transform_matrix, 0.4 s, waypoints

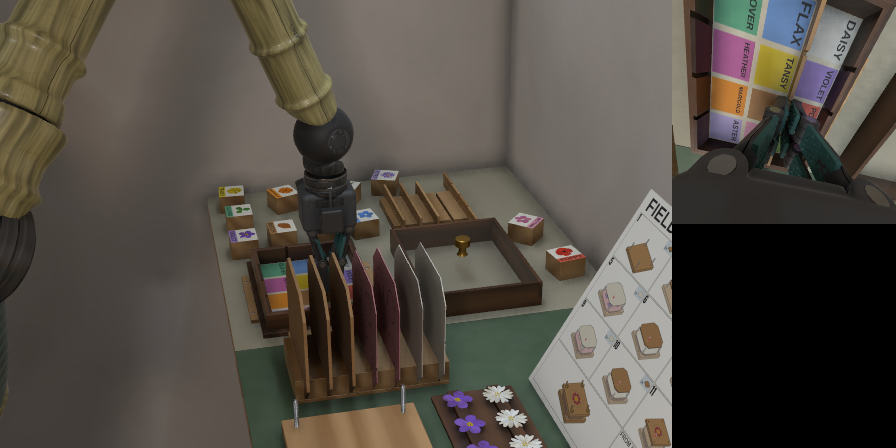R 646 -203 40, 0 -1 -100, 80 -59 0, 3. Base. Camera -394 -1237 832, 64 63 -43, 69 -73 -4
matrix: 0.594 0.804 0.001 0.646 0.804 -0.594 -0.005 -0.203 -0.004 0.004 -1.000 0.040; gripper: 0.003
base: 0.000 0.000 0.000

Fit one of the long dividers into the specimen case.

matrix: 0.594 0.804 0.001 0.646 0.804 -0.594 -0.003 -0.203 -0.002 0.002 -1.000 0.039; gripper: 0.016
